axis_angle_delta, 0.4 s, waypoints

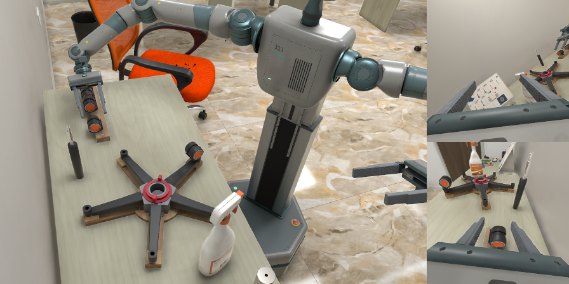R 529 -613 120, 45 71 -54, 81 -58 -8, 76. L 562 404 466, 68 -73 -7, -69 -60 -41, 128. Base. Camera 1264 358 1092, -64 -35 -68, -56 82 9

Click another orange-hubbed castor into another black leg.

right position: 0.1 -0.2 -0.4; rotation: -0.75 0.13 -0.65 0.4
left position: 0.0 0.0 0.0; rotation: -0.28 -0.96 -0.02 0.1
base: 0.0 0.0 0.0
